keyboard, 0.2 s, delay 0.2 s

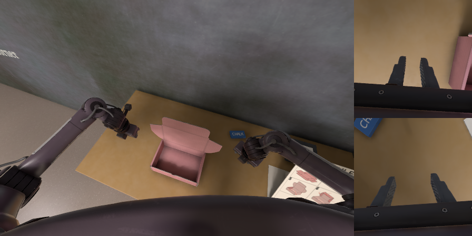R 325 699 252, 19 96 21, 68 3 -73, 60. L -227 660 352, 6 98 19, 95 0 -32, 24. Base. Camera 802, 0 82 57, 100 0 0

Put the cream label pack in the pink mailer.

R> d35 f4 w19 e7 j1 z13
